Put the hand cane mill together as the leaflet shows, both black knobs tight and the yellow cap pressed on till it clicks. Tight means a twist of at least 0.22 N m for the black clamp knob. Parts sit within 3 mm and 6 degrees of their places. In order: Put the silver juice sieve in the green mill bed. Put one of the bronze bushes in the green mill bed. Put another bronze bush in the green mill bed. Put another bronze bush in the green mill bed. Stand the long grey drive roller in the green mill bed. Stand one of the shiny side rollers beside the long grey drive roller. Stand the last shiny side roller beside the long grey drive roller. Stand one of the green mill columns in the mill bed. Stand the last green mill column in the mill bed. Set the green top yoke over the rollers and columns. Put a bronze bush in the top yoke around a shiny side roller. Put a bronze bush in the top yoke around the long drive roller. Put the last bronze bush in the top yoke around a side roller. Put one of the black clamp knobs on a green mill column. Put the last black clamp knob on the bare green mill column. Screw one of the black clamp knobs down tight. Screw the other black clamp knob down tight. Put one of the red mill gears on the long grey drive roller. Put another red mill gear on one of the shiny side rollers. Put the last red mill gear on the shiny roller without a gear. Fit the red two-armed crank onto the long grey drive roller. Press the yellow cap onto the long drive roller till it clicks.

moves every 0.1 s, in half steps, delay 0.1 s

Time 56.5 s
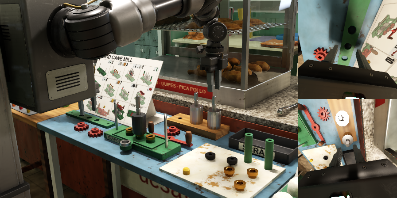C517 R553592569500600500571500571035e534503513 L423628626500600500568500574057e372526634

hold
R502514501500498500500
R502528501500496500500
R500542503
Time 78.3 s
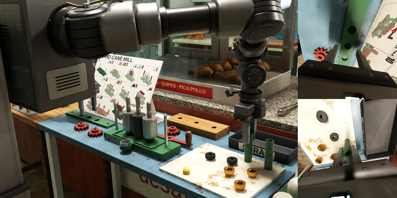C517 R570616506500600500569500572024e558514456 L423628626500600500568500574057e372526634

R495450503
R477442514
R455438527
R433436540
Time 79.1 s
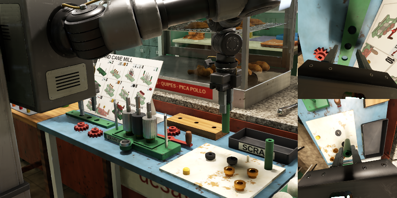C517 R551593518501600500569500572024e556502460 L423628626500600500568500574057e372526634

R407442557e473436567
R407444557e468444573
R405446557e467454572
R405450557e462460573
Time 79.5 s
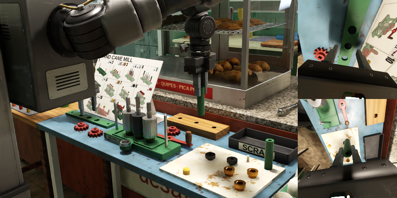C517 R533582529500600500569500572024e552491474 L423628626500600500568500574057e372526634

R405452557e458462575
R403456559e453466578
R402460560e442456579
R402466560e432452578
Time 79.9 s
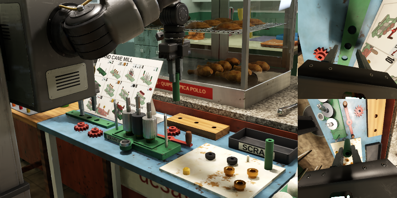C517 R514573541500600499569500572024e543484489 L423628626500600500568500574057e372526634

R398468562e427460577
R398476562e429476576
R398482562
R398490562
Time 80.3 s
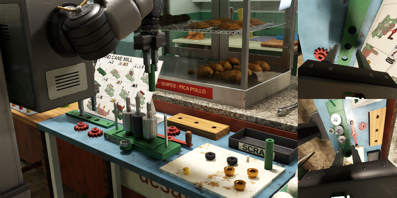C517 R493567554500600499569500572024e529476505 L423628626500600500568500574057e372526634

R399500561
R401514559
R403528559e416522572
R416538551
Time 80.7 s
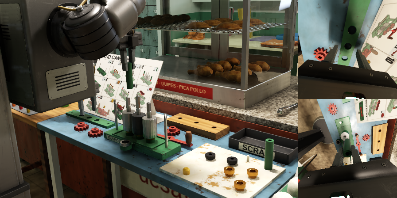C517 R473568566500600499569500572024e513477521 L423628626500600500568500574057e372526634

R432542541
R452538530
R471530518
R488516508
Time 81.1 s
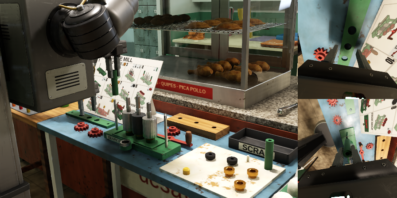C517 R460576574500600499569500572024e500484532 L423628626500600500568500574057e372526634

hold
hold
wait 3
R501498498
hold
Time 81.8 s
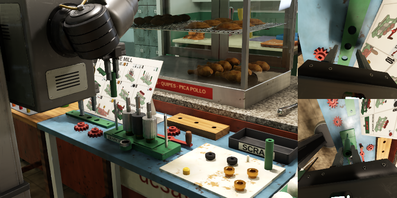C517 R459578575500600500569500572024e499485533 L423628626500600500568500574057e372526634

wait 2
R500506497
R500514497
R501518498
R500516500
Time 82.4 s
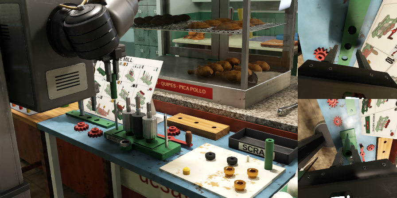C517 R459580574500600500569500572024e499486533 L423628626500600500568500574057e372526634

R500518500
R498520499
R501528498
R501536498
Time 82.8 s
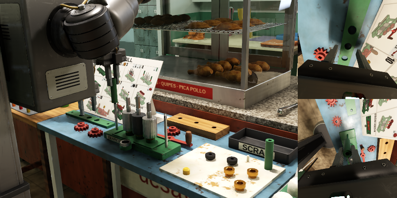C517 R459584575500600500569500572024e499489535 L423628626500600500568500574057e372526634

R500548500e495530512
R498558499e494536513
R498564499e495546514
R498566499e497548513
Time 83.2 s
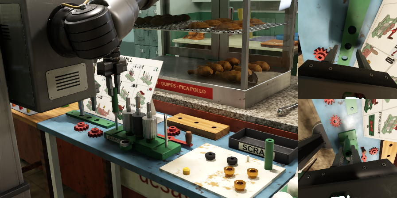C517 R459595574500600500569500572024e499496537 L423628626500600500568500574057e372526634

R501562498
R501556498
R498546499
R498536499
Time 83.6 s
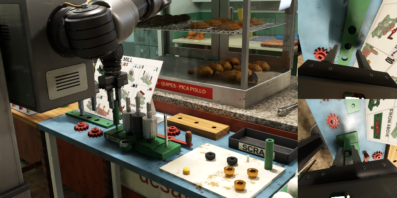C517 R459607575500600500569500572024e498505539 L423628626500600500568500574057e372526634

R500524497
R501516498
R501508498
hold
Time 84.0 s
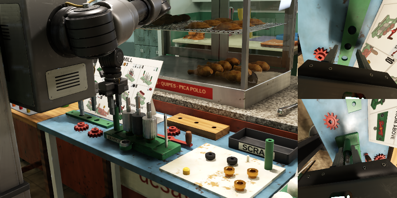C517 R459612575500600500569500572024e498510540 L423628626500600500568500574057e372526634

hold
hold
R500498500
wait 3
R500500500500500500514
R500500500500500500510
hold
hold
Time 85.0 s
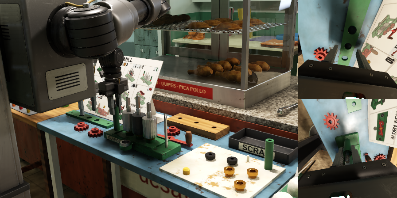C517 R459612575500600499569500572024e498510540 L423628626500600500568500574057e372526634

hold
hold
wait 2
R501492498
R500474497
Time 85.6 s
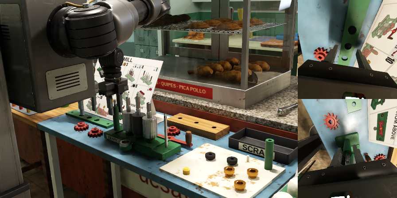C517 R459612575500600500569500572034e498510540 L423628626500600500568500574057e372526634

R500452497
R500430497
R511418494500500500508
R534420476
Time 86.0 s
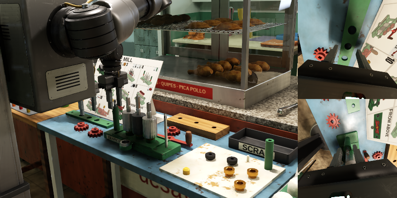C517 R459604574500600500569500572034e499504539 L423628626500600500568500574057e372526634

R561428460e558436455
R579438449
R586444445
R590452440
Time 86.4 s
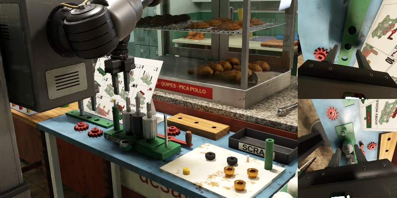C517 R469589568500600500569500572042e510492530 L423628626500600500568500574057e372526634

R592462437
R595472437e573472420
R596480435e569476415
R599486435e566484412
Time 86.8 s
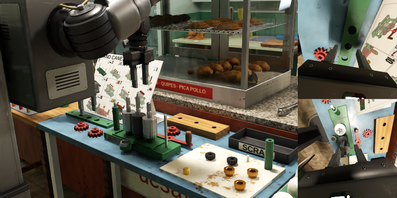C517 R488581556500600500569500572042e526485515 L423628626500600500568500574057e372526634

R596494435e562494414
R599500435e561500409
R596506435e555504410
R599510435
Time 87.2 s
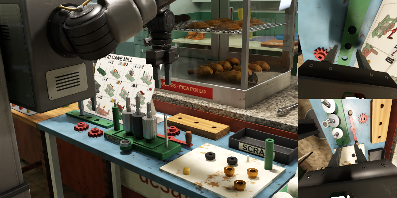C517 R508579543500600500569500572042e539483496 L423628626500600500568500574057e372526634

R598514437
R596520435
R596524435
R596526435e529522419
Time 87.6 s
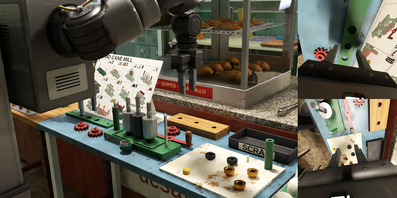C517 R527582530500600500569500572042e548486478 L423628626500600500568500574057e372526634

R594528438e522520426
R594532438
R592534440e521544428
R594538438e518550434
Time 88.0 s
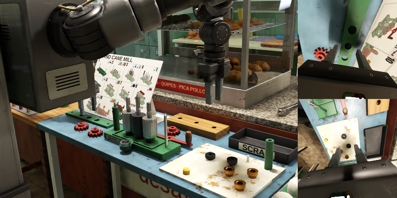C517 R547588517500600500569500572042e554491462 L423628626500600500568500574057e372526634

R592540440e513542440
R591544439e509540450
R587542443e508546454
R579542446e506542466
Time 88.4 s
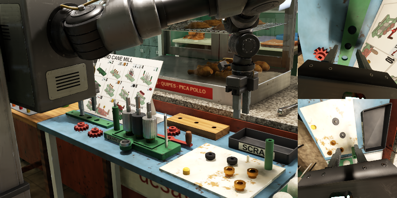C517 R565596504499600500569501572042e557501450 L423628626500600500568500574057e372526634

R569538454e503526479
R553530467e502520486
R535518478e502522489
R518508489e501512493
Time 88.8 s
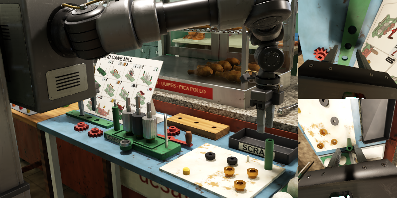C517 R580603495499600500569501572042e557507445 L423628626500600500568500574057e372526634

hold
hold
R499500502
hold
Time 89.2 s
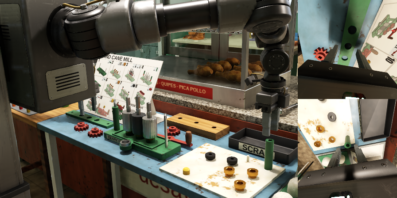C517 R582604493500600500569500572042e558509444 L423628626500600500568500574057e372526634

hold
hold
R499500502
hold
hold
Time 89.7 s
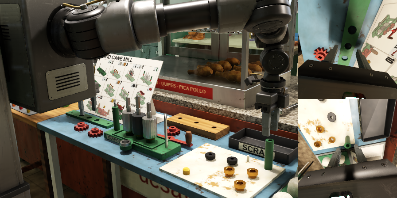C517 R582605494500600500569500572042e558509444 L423628626500600500568500574057e372526634

hold
R500514500
R500530500
R500542500
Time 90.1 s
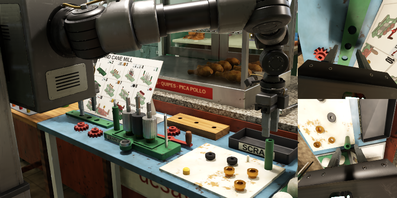C517 R582606494500600500569500572042e558509445 L423628626500600500568500574057e372526634

R501542498e503538500
R500538500e503534500
R501532498500500500491
R500522500
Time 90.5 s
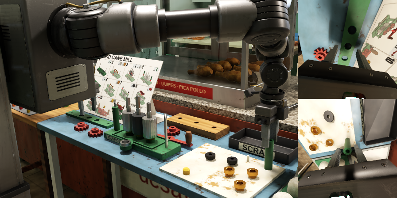C517 R582614494500600499569500572042e558516446 L423628626500600500568500574057e372526634

R498516499
hold
hold
R500500500501500498467
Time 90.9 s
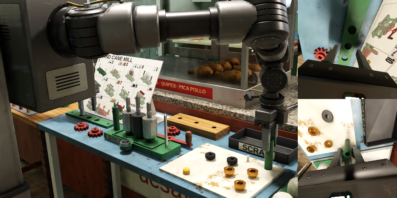C517 R582617494500600499569501572033e558518446 L423628626500600500568500574057e372526634

hold
hold
hold
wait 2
R500488500
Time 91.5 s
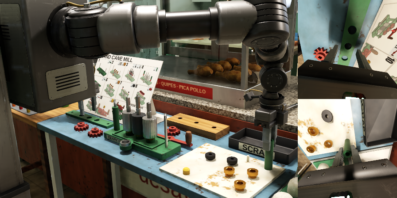C517 R582617494500600500569500572024e558518446 L423628626500600500568500574057e372526634

R500476500
R500460500
R495450503
R477444511
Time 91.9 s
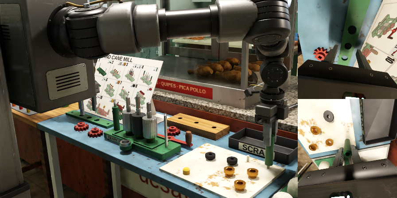C517 R582612494500600500569500572024e558516445 L423628626500600500568500574057e372526634

R452442522
R430440532
R415440540e497466516
R405442545e497464524
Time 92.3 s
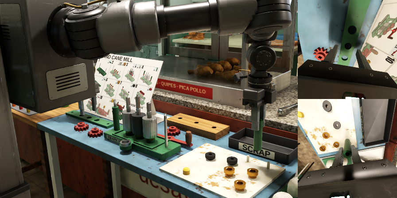C517 R572601498501600500569499572024e558510443 L423628626500600500568500574057e372526634

R402446545e494450537
R401448546e493450544
R400452545e491452550
R400454545e486446559
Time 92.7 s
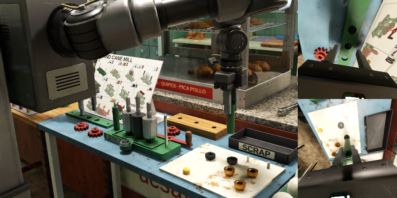C517 R553590508501600500569499572024e557501450 L423628626500600500568500574057e372526634

R398458547e482444566
R398460547e481450571
R397464548
R397468548
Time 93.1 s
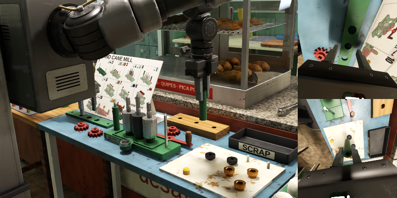C517 R532582517501600500569499572024e553491462 L423628626500600500568500574057e372526634

R398474547
R407482543
R419492538e468482573
R438498528e474490557
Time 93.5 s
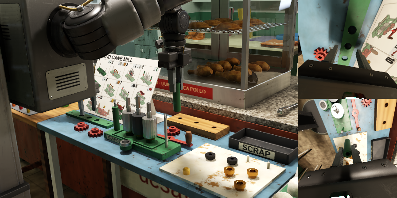C517 R513578526501600500569499572024e548486479 L423628626500600500568500574057e372526634

R457502518e483498541
R479502508e493500520
Re498498506
hold
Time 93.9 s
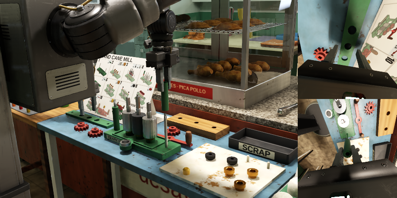C517 R506578529501600500569500572024e544485489 L423628626500600500568500574057e372526634

hold
hold
R497506500
R497512500
R497516500
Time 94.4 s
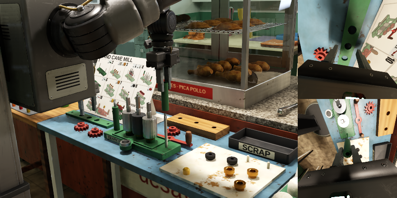C517 R506578529501600500569500572024e544485489 L423628626500600500568500574057e372526634

R500516500
R500518500
R500522500
R498528499
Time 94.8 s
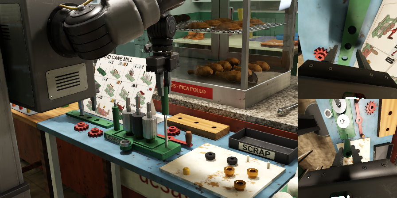C517 R506582529500600500569500572024e544488490 L423628626500600500568500574057e372526634

R500536500
R500548500
R500556500
R500564497e504548517
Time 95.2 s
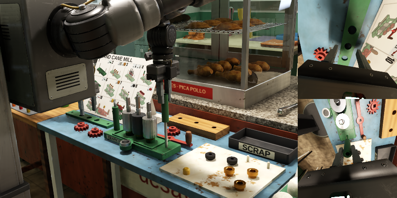C517 R505590530500600500569500572024e545494493 L423628626500600500568500574057e372526634

R501566498e505552515
R500562500e504550514
R498556499e504544511
R498546499e499538510
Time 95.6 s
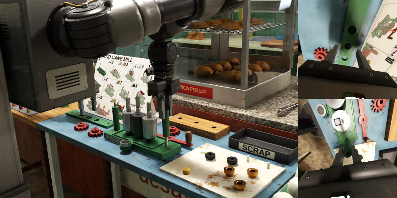C517 R506603529500600500569500572024e546505496 L423628626500600500568500574057e372526634

R498536499e499532507
R500526500e499524504
R500516500e500512503
R500508500e499506502
